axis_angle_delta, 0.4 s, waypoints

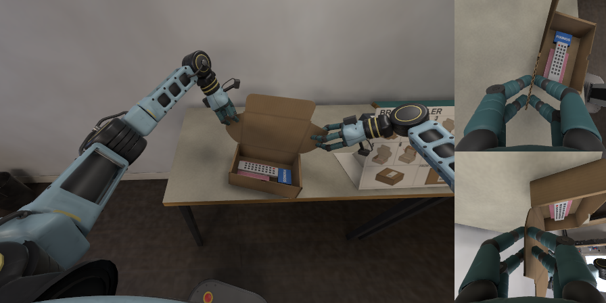R 629 -181 163, 20 74 -65, -95 30 4, 0, tips 19 -11 130, 19 3 128, -19 8 130, -19 -6 130. L 632 133 190, 11 -48 -87, -96 -29 3, 0, tips 19 11 130, 19 -3 129, -19 -11 130, -19 3 129. Base. Camera 133 20 552, 67 18 -72, 25 -97 0

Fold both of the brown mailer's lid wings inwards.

right position: -2.7 0.9 0.0; rotation: -0.07 -0.04 -1.00 22.8; thumb: 0.0 1.2 -0.6; index: 0.0 -1.7 -1.0; middle: 0.0 -2.3 -1.3; ring: 0.0 2.0 -1.2
left position: -2.5 -1.0 0.2; rotation: 0.03 -0.04 1.00 22.4; thumb: 0.0 -1.4 -0.6; index: 0.0 1.9 -1.2; middle: 0.0 2.1 -1.1; ring: 0.0 -1.9 -1.2
base: 0.0 0.0 0.0
